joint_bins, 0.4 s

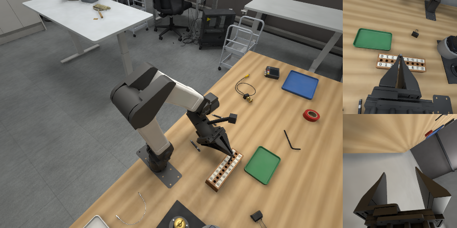R joints -15 -78 164 26 73 15, 272 -294 910, 93 5 -36, 8 93 35, 75. L joints 5 -14 148 39 36 97, 239 121 895, -1 -82 -58, -100 1 -1, 5. Camera -106 55 1441, 45 46 -76, 72 -70 0

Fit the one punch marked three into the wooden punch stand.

128 128 128 128 128 128 255 128 133 133 117 126 129 0
